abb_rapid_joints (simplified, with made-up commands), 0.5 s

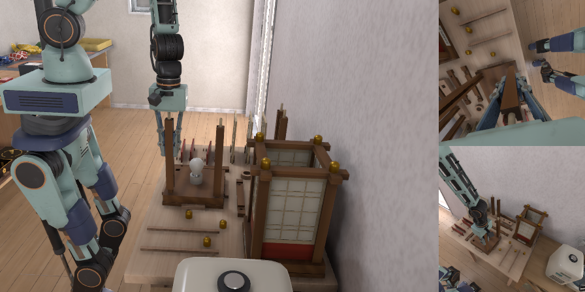R joints -12 32 -34 137 50 22 26, 335 -105 181, 0 0 -100, -100 3 0, 21. Torso joints 432. Base. Camera 473 -1001 601, 0 91 -41, 100 2 4
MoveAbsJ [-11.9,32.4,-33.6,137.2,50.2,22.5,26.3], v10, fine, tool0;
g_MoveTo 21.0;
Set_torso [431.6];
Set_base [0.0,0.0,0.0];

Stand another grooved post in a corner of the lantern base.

MoveAbsJ [-7.7,34.7,-28.9,136.9,54.3,19.6,22.5], v40, fine, tool0;
g_MoveTo 9.3;
Set_base [-0.1,0.0,0.0];
